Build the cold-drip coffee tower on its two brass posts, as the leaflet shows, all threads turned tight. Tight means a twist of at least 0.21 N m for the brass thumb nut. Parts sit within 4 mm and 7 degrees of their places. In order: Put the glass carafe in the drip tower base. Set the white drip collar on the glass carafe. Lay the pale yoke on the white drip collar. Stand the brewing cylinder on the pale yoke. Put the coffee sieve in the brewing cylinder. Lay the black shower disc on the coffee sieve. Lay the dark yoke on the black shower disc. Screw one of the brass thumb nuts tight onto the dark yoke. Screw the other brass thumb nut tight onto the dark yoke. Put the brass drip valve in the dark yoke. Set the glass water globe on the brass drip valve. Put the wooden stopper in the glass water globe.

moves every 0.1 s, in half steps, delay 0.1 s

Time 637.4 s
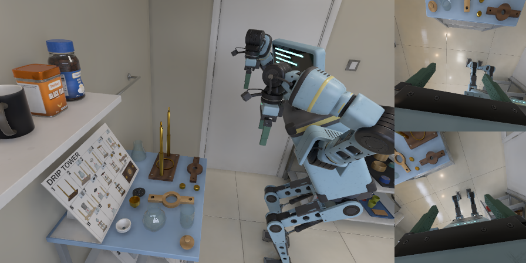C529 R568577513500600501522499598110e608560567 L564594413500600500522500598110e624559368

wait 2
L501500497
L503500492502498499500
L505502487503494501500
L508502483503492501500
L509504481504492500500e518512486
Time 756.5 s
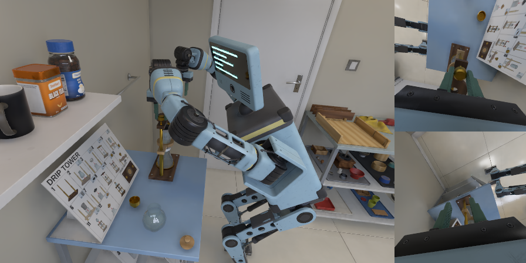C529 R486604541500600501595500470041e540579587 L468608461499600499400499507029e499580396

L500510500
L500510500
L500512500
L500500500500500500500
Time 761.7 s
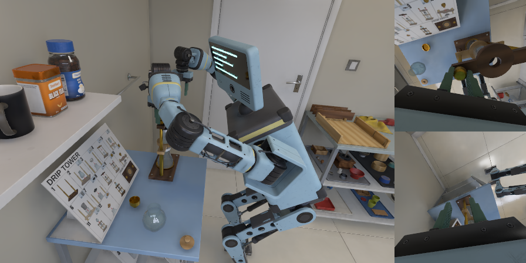C529 R486604541500600501595500470041e540579587 L467611461499600499553501585029e496585396

L503502497496608502500
L500500496496608502500e498506501
L500500496498608501500e504492498
L500500496498606501500
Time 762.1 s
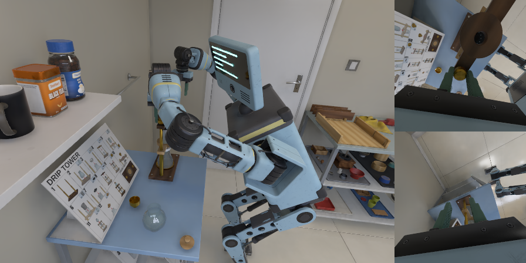C529 R486604541500600501595500470041e540579587 L467611461499600499598501519029e496585396

L500500496496606502500e498504501
L500500496498608501500e503494497
L500500496498608501500e503494497
L498500496499608503500
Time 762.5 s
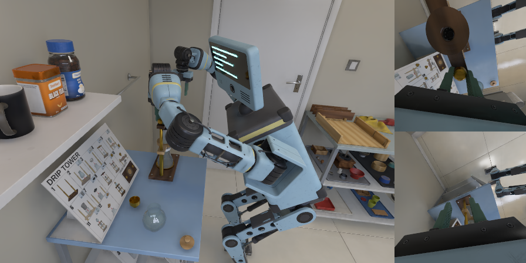C529 R486604541500600501595500470041e540579587 L468611461499600499581500442029e496584396

L498500496499608503500e497506499
L499500498498606501500e505494496
L499500498498606501500e503496497
L499500498500608500500
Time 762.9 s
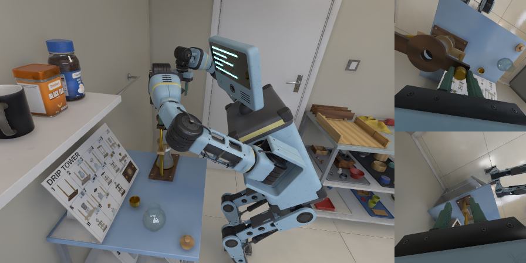C529 R486604541500600501595500470041e540579587 L468611461499600499504499400029e496585396

L499500498500600500500e496512500
L499500498498562501500
hold
hold
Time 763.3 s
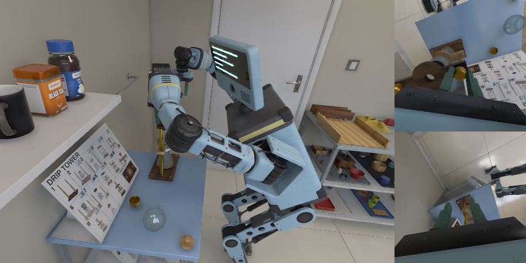C529 R486604541500600501595500470041e540579587 L468611461500600499440499420029e495586396

hold
L499502498500502500510
L500502500500494500500e506486495
L500500500498454501500e513474494
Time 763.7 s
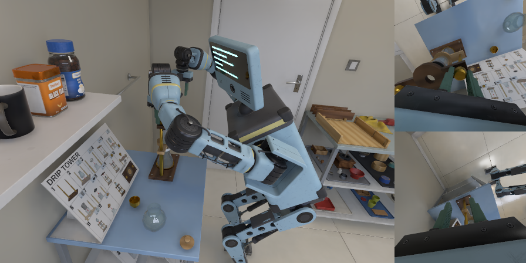C529 R486604541500600501595500470041e540579587 L468612461500600499439499421035e495587396

L500498500498414501500
L500500500500396500500e510480498
L500500500500392500500
L500500500500390500500e510480498
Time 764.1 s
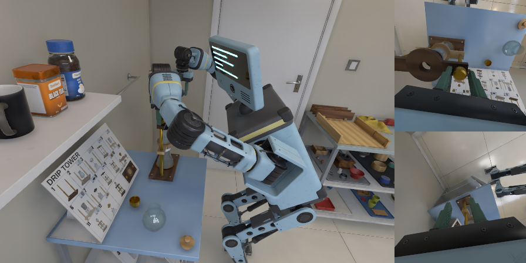C529 R486604541500600501595500470041e540579587 L467612461499600499489499401039e498582395

L501500502500390500500
L502500499500394500500
L500502500500396500500
L500500500500394500500
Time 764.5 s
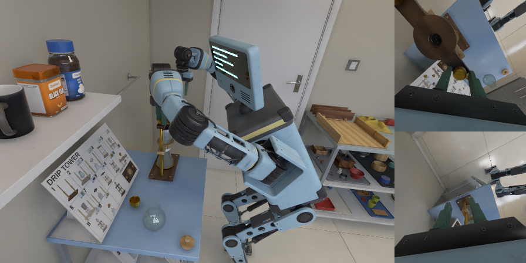C529 R486604541500600501595500470041e540579587 L468612461499600498566499425039e499578395

L500498500500392500500e511482500
L500500500500390500500
L501500502502390499500e513478501
L501500502501392497500
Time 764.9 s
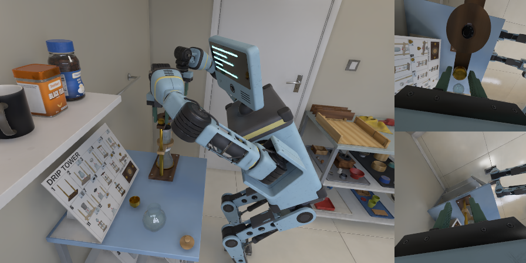C529 R486604541500600501595500470041e540579587 L468612461499600498600500498039e501575395

L500500500499392498500
L500500500500390500500e516476502
L500500500500392500500
L502500499500392500500e517476503
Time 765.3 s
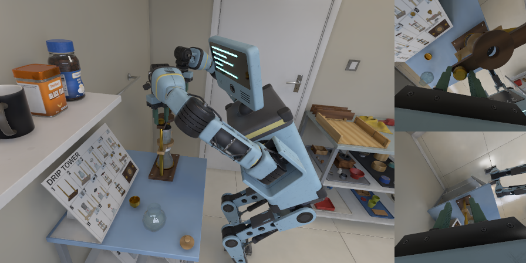C529 R486604541500600501595500470041e540579587 L467612461500600499569500573039e504570395

L500502500500392500500
L501500502500390500500e519476507
L501500502500390500500
L500500500500390500500
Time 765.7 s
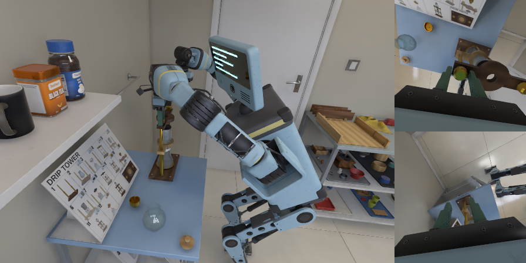C529 R486604541500600501595500470041e540579587 L468612461500600500503500600039e508565396

L499500498500396500482
L499500498500434500500e503496501
L500500500500482500500e489512496
L502500499500540500500e467540486
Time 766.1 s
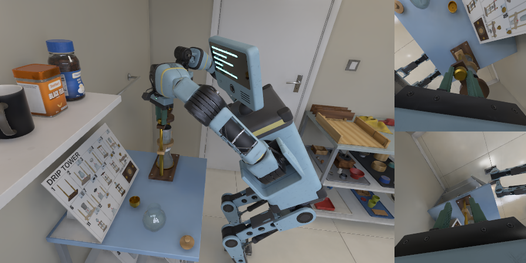C529 R486604541500600501595500470041e540579587 L467612461499600500432500573030e510562397

L502498499500586500500e455560483
L502498499502608499500
L502498499502610499500
L502498499500608500500e487522499
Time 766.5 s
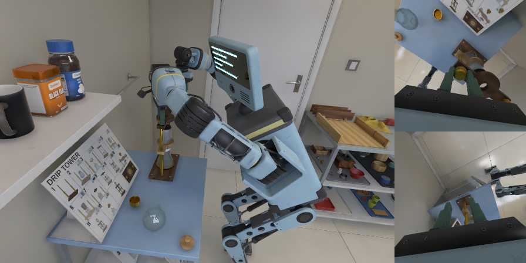C529 R486604541500600501595500470041e540579587 L467612461500600500475500597029e503572394

L500498500500610500500
L500498500500608500500e489518500
L500498500500604500500e494510501
L500498500500606500500e496510500
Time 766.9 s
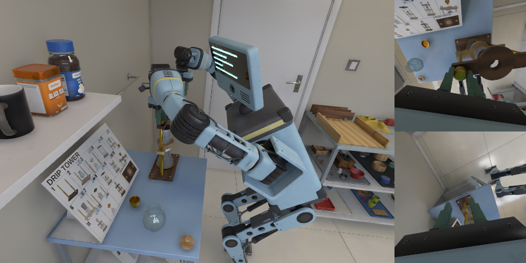C529 R486604541500600501595500470041e540579587 L468612461500600499546501589029e500577394

L502498499500608500500
L502498499500608500500e492514501
L502498499500610500500
L502498499500610500500e493514503
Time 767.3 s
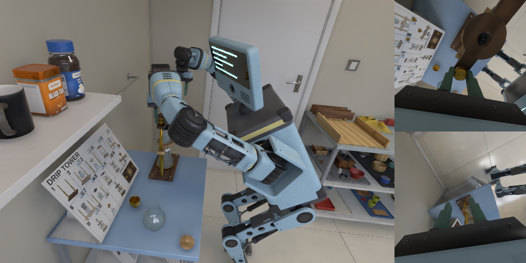C529 R486604541500600501595500470041e540579587 L467612461500600499596500527029e498580395

L502498499500608500500
L502498499500608500500e493514503
L502498499500610500500
L502498499500610500500e495512502
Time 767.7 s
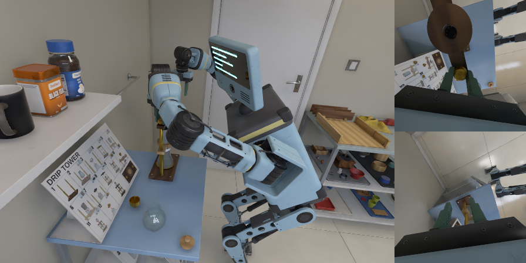C529 R486604541500600501595500470041e540579587 L467612461500600498579499438029e497584395

L502498499500610500500
L502498499500608500500
L502496499500610500500e499506498
L502498499500608500500e505490496
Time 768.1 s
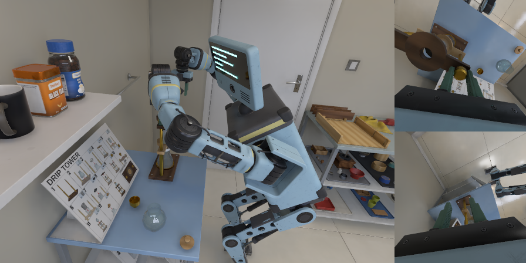C529 R486604541500600501595500470041e540579587 L467612461499600498507498400029e495587396

L501498497500604500500
L501498497500572500500e502500495
L501496497500530500500
hold
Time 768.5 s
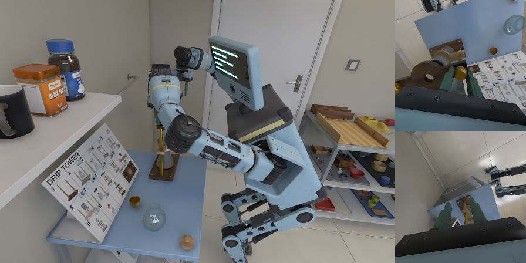C529 R486604541500600501595500470041e540579587 L467612461499600499440499420029e495587396

hold
L502500499500500500500
hold
hold
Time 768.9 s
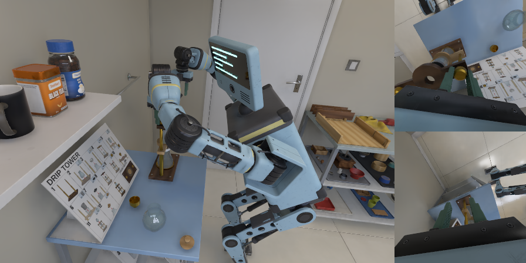C529 R486604541500600501595500470041e540579587 L467612461499600499437498422029e495587396

hold
hold
L500500500500500500500
hold
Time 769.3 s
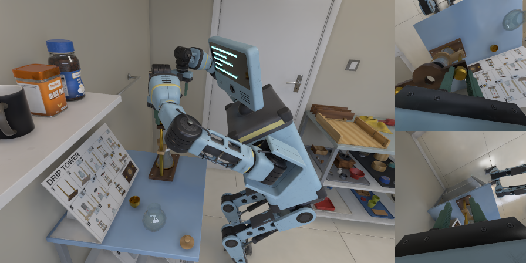C529 R486604541500600501595500470041e540579587 L467612461499600499437498422029e495587396

hold
hold
L502498499500500500511
L501498497500492500500e507486492
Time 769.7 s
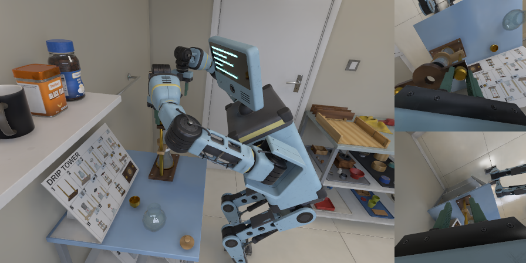C529 R486604541500600501595500470041e540579587 L467612461499600499437498422029e495587396

L501498497502454499500e513472490
L502498499502412499500
L500500500500394500500
L498502501500390500500e510482498
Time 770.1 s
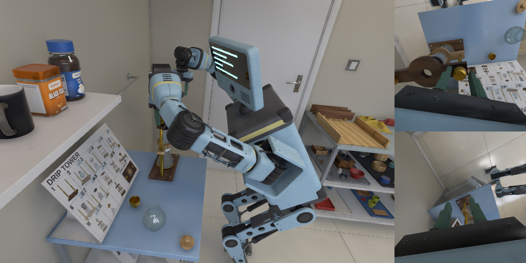C529 R486604541500600501595500470041e540579587 L468612461499600499457499410040e497583395

L500500500500390500500
L500498500500392500500e512480497
L500500500502392499500
L500500500502394499500
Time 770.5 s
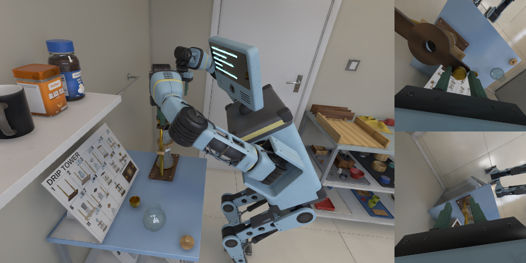C529 R486604541500600501595500470041e540579587 L467612461499600499548499412040e499579394

L500500500500394500500
L501500502500392500500
L501500502500392500500e512482501
L500500500500390500500
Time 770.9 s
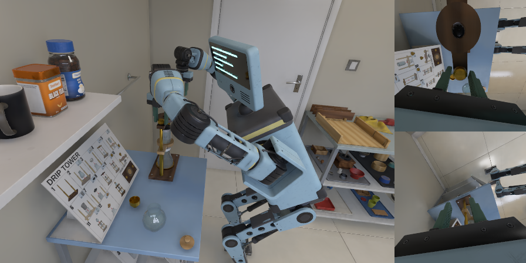C529 R486604541500600501595500470041e540579587 L467612461499600499597501475040e501576394

L500500500500390500500e515478500
L500500500500392500500
L500500500500392500500e514478502
L500500500502390499500
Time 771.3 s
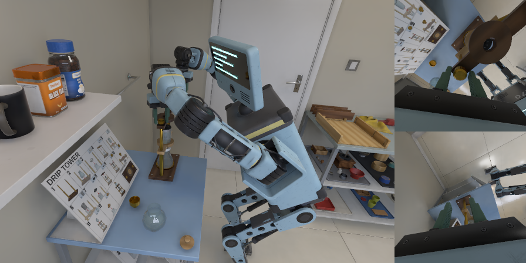C529 R486604541500600501595500470041e540579587 L467612461499600498584502555040e504571395

L500500500500390500500e519478503
L502502499500390500500
L501500502500392500500e519476507
L500500500500392500500
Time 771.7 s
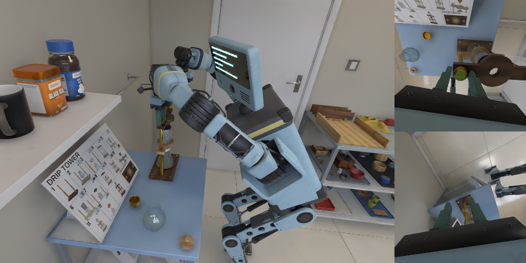C529 R486604541500600501595500470041e540579587 L467612461499600498525502597040e507567396

L500500500500392500500
L500500500501396502482
L500500500501434502500e502498499
L500500500500482500500
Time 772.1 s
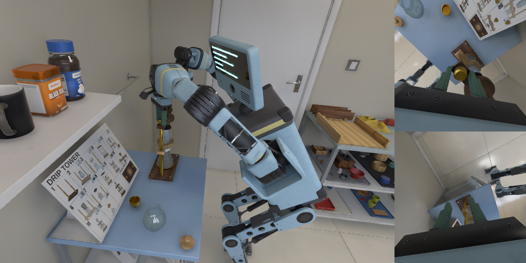C529 R486604541500600501595500470041e540579587 L468612461500600499446501584040e510562398

L502500499499540498500e468540488
L501500497500586500500e452564480
L499500498500606500492
L499500498500610500500
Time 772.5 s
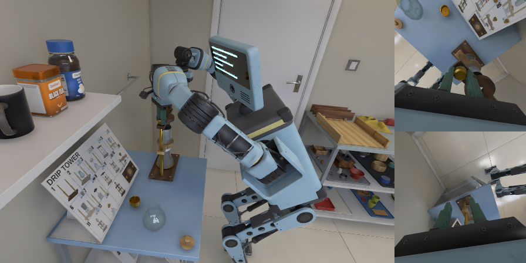C529 R486604541500600501595500470041e540579587 L468612461499600499457501590029e505570395

L499500498500612500500e484524498
L499500498500610500500
L499500498500608500500e489516500
L500500500498606501500e495508502
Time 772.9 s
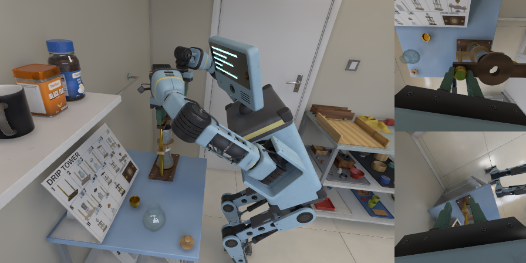C529 R486604541500600501595500470041e540579587 L468612461499600499538501592029e501576394

L500500500498606501500
L500498500498608501500e493512503
L500498500498610501500
L500498500498610501500e493514503
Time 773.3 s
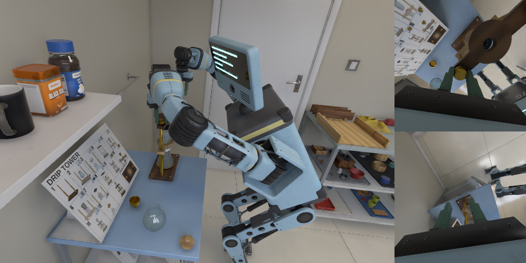C529 R486604541500600501595500470041e540579587 L467612461499600499594501535029e499579394

L500498500500608500500
L501498502500610500500e493514503
L501498502500608500500
L503498501500610500500
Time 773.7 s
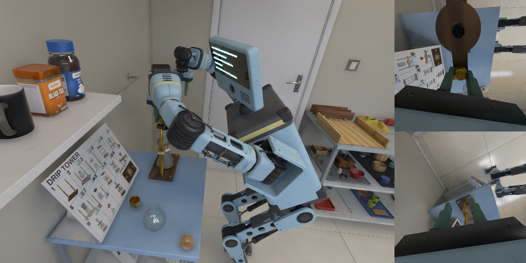C529 R486604541500600501595500470041e540579587 L467612461499600499589500454029e497583395

L502498499500608500500e495510502
L502498499500610500500
L502498499500610500500
L504498498498610501500e496510502
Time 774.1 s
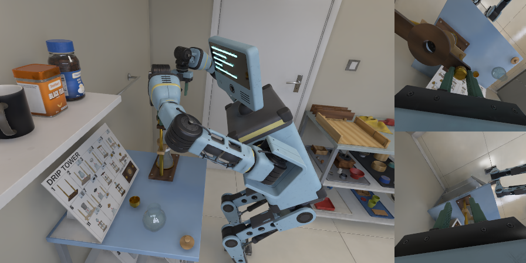C529 R486604541500600501595500470041e540579587 L467612461499600499536500407029e496586395

L504498498498606501500e500500500
L504498498498604501500e504492498
L503498497500572500500
L503498497499532498500
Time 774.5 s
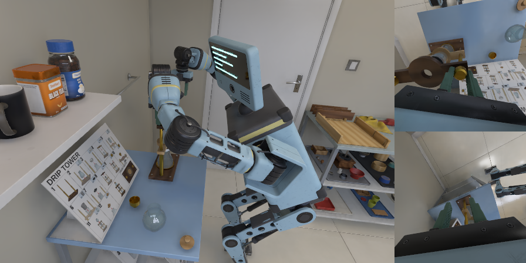C529 R486604541500600501595500470041e540579587 L467612461499600499447499415029e495587396

hold
hold
L502500499500500500500
hold
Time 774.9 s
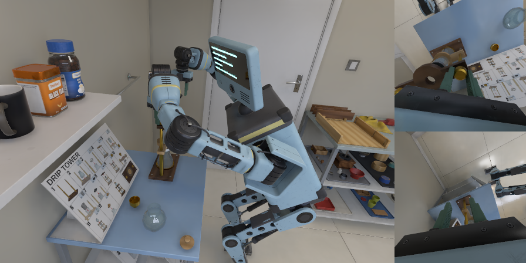C529 R486604541500600501595500470041e540579587 L467612461499600499436499423029e495587396

hold
hold
hold
L500500500500500500500
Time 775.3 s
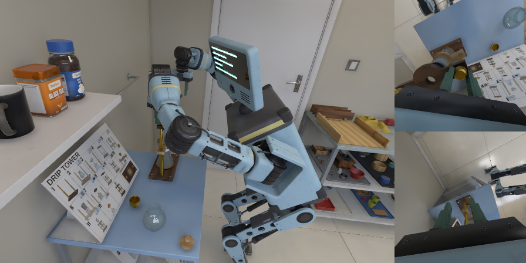C529 R486604541500600501595500470041e540579587 L467612461499600500435499424029e495588396

hold
hold
hold
L501500497500500500511
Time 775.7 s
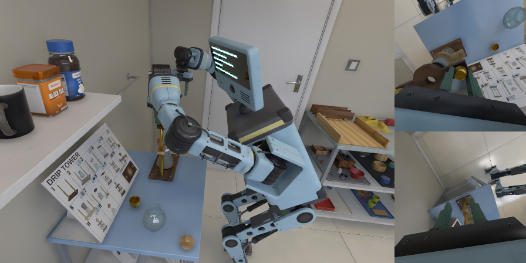C529 R486604541500600501595500470041e540579587 L467612461499600500435499424029e495588396

L503498497499492498500e506486495
L502498499499452498500e513472494
L500500500500412500500
L500500500500394500500e510482493
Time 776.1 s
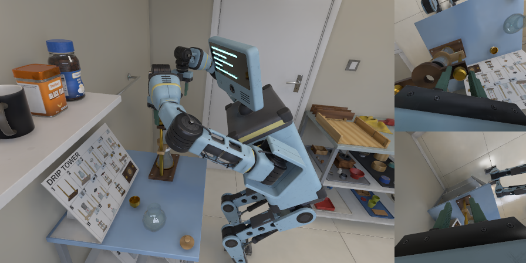C529 R486604541500600501595500470041e540579587 L468612461499600499448499415040e496584395

L500500500502390499500
L500500500502390499500
L500500500500392500500e510482498
L500500500499392498500
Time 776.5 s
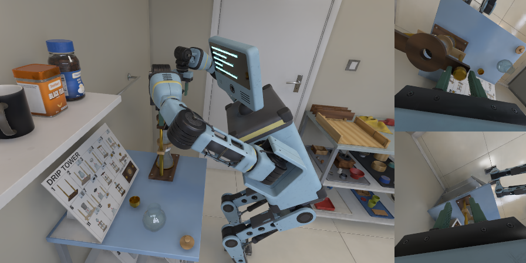C529 R486604541500600501595500470041e540579587 L468612461499600500516500401040e498581394

L500500500501394497500
L500500500502394499500
L500500500500394500500
L501500502500392500500e511482500
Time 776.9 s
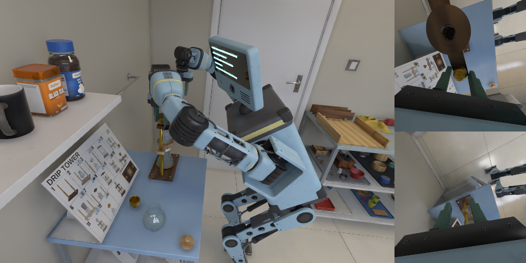C529 R486604541500600501595500470041e540579587 L467612461500600500583500445040e500578394

L501500502502392499500e514476498
L500500500502390499500
L499500498501390497500e512478503
L500500500501392497500
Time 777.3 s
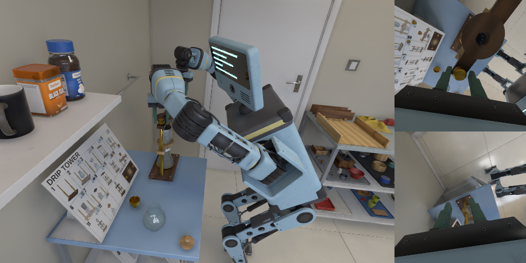C529 R486604541500600501595500470041e540579587 L468612461499600500597501525040e502574394

L500500500500392500500e515478504
L500500500500392500500
L500500500502390499500e518474505
L500500500502392499500
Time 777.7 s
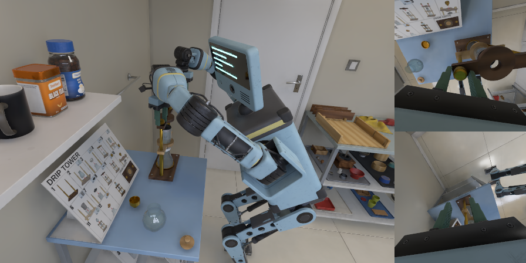C529 R486604541500600501595500470041e540579587 L467612461498600500537501593040e505569394

L500500500499392498500
L500502500499392498500e519476513
L501500502500396500482
L502498499500434500500e504494500
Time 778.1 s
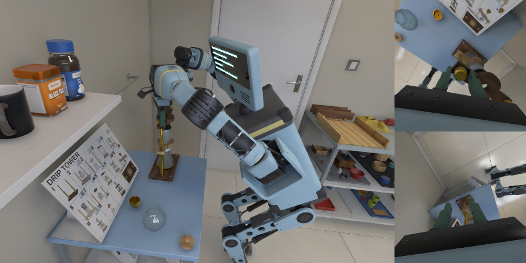C529 R486604541500600501595500470041e540579587 L467612461499600499456500590040e509564397

L500500500500482500500e490514492
L499502498500540500500e468540483
L499500498500586500500e456560480
L499500498501606502492
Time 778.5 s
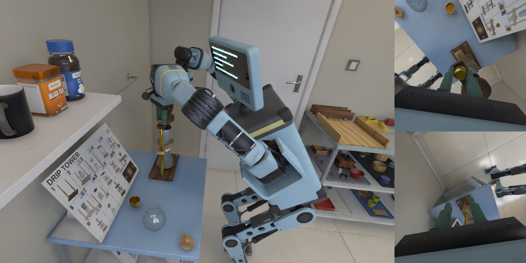C529 R486604541500600501595500470041e540579587 L468612461498600499436500577029e507567396

L497500499501612502500
L497500499500610500500
L497500499500610500500e488520499
L498500501500610500500
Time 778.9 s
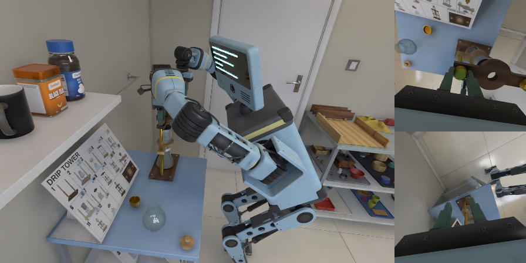C529 R486604541500600501595500470041e540579587 L468612461499600500520501598029e501576394

L498500501501610502500e491516500
L498500501501608502500e496508500
L499500503501608502500
L499500503501608502500e491514504
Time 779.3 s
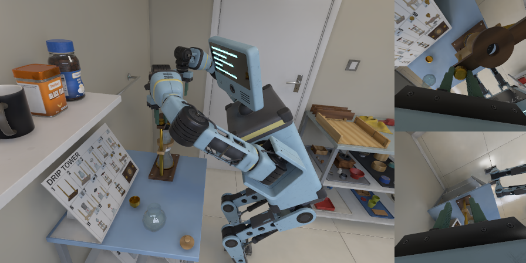C529 R486604541500600501595500470041e540579587 L468612461499600500586501551029e499579394

L499500503499608503500
L501500502499608503500
L501500502501610502500e493514503
L501500502501612502500
